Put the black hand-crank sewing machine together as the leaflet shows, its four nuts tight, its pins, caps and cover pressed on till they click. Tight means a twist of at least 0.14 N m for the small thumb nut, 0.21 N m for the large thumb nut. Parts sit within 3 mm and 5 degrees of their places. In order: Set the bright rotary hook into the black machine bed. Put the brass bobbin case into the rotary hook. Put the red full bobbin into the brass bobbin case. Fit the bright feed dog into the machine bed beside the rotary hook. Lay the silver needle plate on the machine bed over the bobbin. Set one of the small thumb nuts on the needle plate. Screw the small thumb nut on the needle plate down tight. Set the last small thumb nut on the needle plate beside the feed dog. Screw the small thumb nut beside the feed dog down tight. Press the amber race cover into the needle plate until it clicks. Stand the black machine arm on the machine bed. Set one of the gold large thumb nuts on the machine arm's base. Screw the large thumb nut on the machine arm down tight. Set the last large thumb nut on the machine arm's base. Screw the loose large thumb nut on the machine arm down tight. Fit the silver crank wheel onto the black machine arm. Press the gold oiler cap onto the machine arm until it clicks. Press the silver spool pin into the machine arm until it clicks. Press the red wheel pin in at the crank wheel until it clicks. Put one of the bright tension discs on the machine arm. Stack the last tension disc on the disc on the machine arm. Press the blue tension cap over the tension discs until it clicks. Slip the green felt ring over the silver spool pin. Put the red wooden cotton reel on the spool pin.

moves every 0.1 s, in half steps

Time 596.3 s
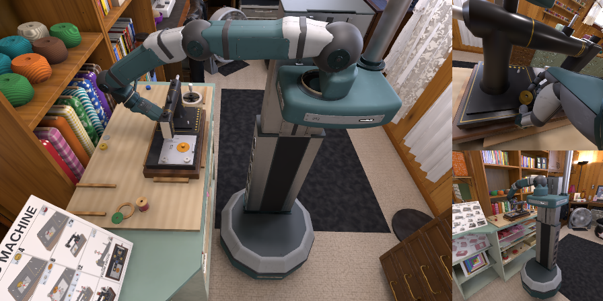C549 R445664430524593529581497441022t516521607i518572608m506543567e485576417

Rm500500505
Ri499500500m500500504
hold
hold
R502502508498498500500
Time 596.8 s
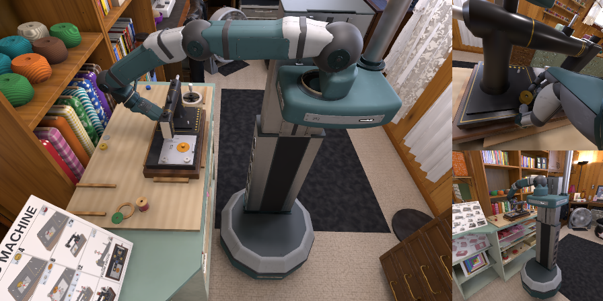C549 R445664430524593528581497441021t516522607i517572608m506543574e485576417

R504502510494494502500
R504502512492492504500
R504502510490490504500
R502502510490488504500
R502502508490488506500
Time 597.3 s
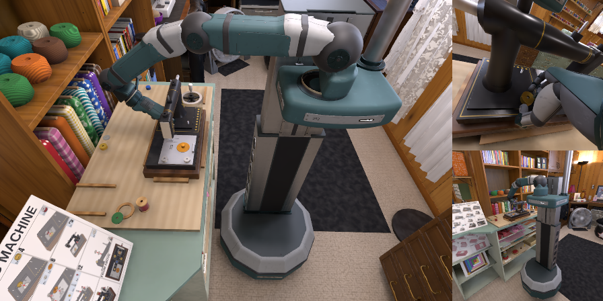C549 R445664430518596523586496448021t516522607i517572608m506543574e485572418

R502502510490488506500
R502502510490488504500
R502502508490488504500
R500502508490488504500
R500502508490488506500
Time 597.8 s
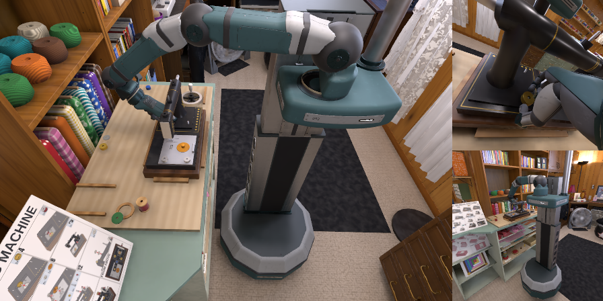C549 R445664431512598515591496458021t516522607i517572608m506543574e485567418

R502502508492490504500
R502502508492492504500
R500502508494492504500
R500502506
hold
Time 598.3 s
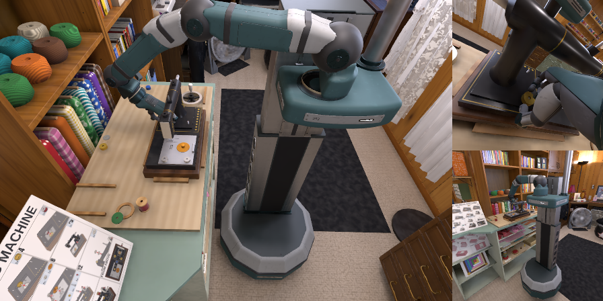C549 R446664431508599511593497464021t516522607i517572608m506543574e485564419

hold
hold
R498502506
R498502504
R498502504
hold
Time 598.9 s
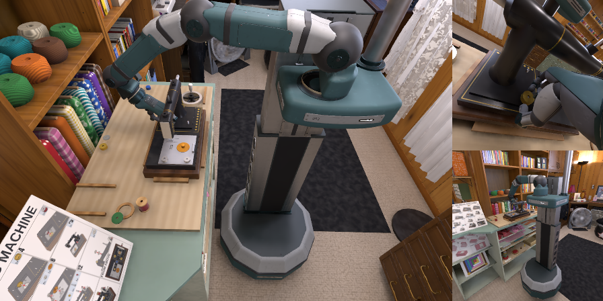C549 R445664430508599511593497464021t516522607i517572608m506543574e485564419

R500502506
hold
Rt501505500i501495500
hold
Ri501495500
Ri500495500
Ri500495500
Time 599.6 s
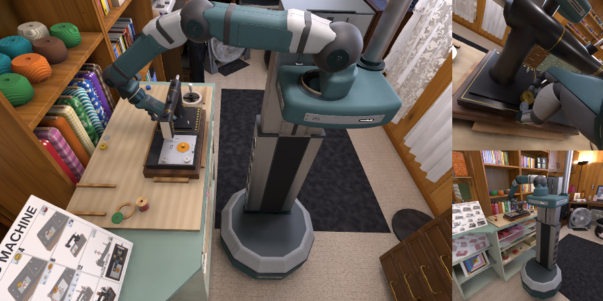C549 R445664430508599511593497464014t517526607i517567608m506543574e485564419

Rt500496500i500497500
Rt500505497i501493496m500500499
Rt501515494i503486492m500500497
Rt502519493i504483490
Rt501516494m500500497
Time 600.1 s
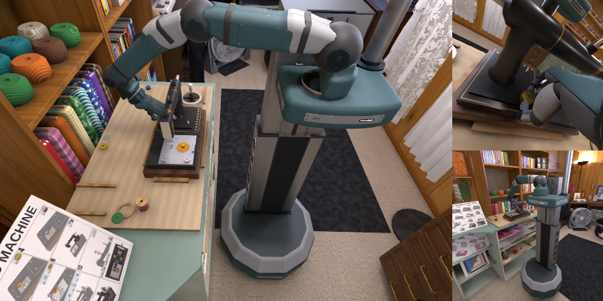C549 R445664430508599511593497464012t518527606i522564608m506543571e485564418

Rt500512495i501487493m500500497
Rt501514494i497486492m500500497
Rt502516492i497484490m500500497
Rt504518491i501481488m500500497
Rt505519490i502480487m500500497
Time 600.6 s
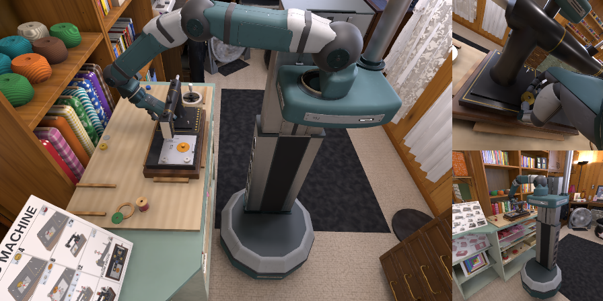C549 R445664431508599511593497464011t516528607i519565608m506544567e485564419

Rm500500497
Rm500500497
R500504504502502498500
R500504504506506498500
R500504504510512496500m500501499
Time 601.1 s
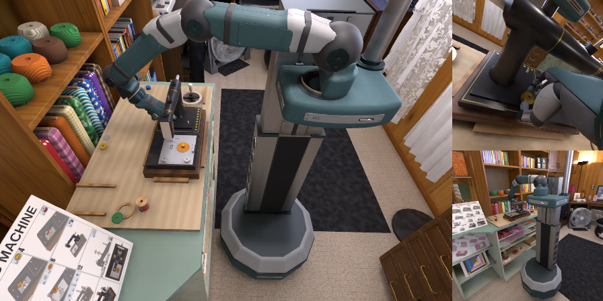C549 R445664430508599512593497463011t517528607i519565608m507544564e485564418

R500504504514516494500
R500504504514516492500
R500504506514518492500
R500504506516518492500
R500504504516518492500
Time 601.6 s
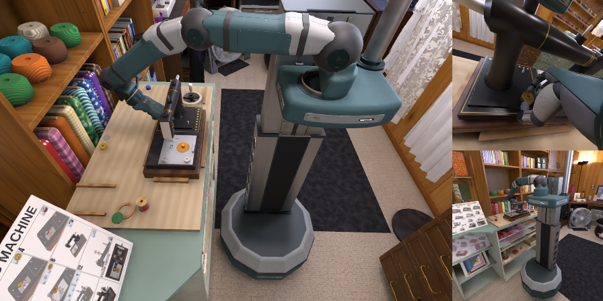C549 R445664431517596522586496450012t516528607i519565608m506545563e485570418

R500504504516516492500
R500504506516516492500
R500504506516516490500
R500504506514514490500
R502504506512512492500
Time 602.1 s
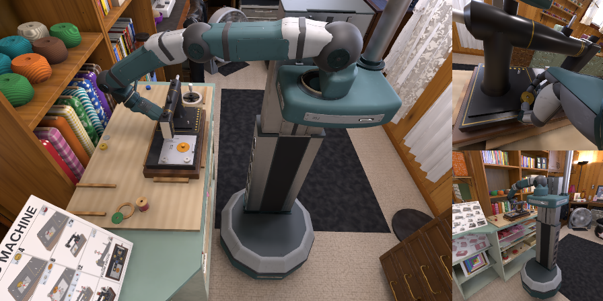C549 R445663431526592529580496440012t515528607i519565609m506545563e485578417

R502504506508508496500
hold
hold
R500502506500500500500
hold
hold
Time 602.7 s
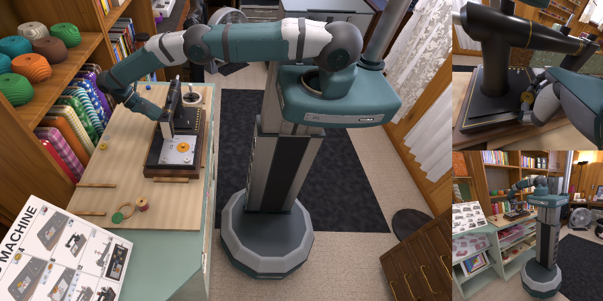C549 R446663431528591530579497438012t515527607i519565609m506545563e485579417

hold
Rt503513494i501487493
Rt500502499i500498499
Rt500498500i500502500
Rt499496500i500504500
Rt499493499i500508499m500500502
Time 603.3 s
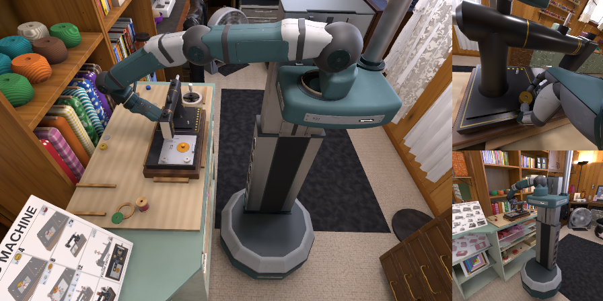C549 R445663430528591531579497438015t515526607i518566609m506545563e485579417

Rt500493500i499507499m500499506
Rt502498499i499504499m500498507
Rm500499507
Rm500500506
Rt501501500i499499500
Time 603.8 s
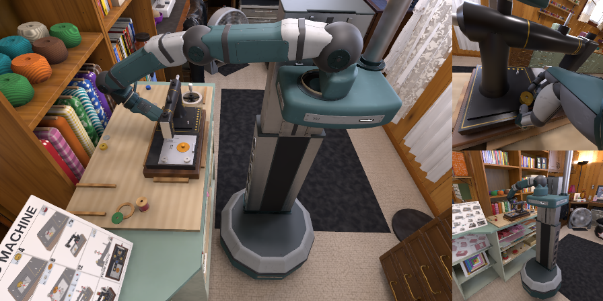C549 R446663430528591531578497438022t516521606i517573608m506543572e485579417

hold
hold
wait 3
R500502508502502498500
hold
hold
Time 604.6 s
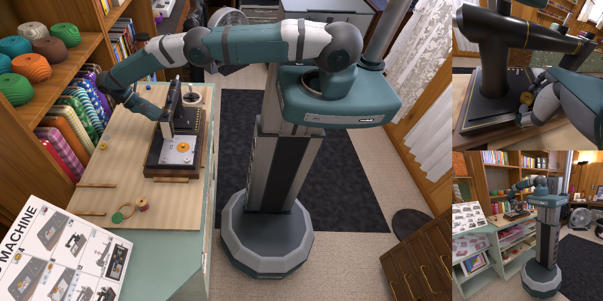C549 R446663430529590531577497437021t516522606i517572608m506543574e485581417

hold
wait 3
R498494510t500498500i500502500
R496486510500500502500
R490480510502500506500
R482478508502500510500
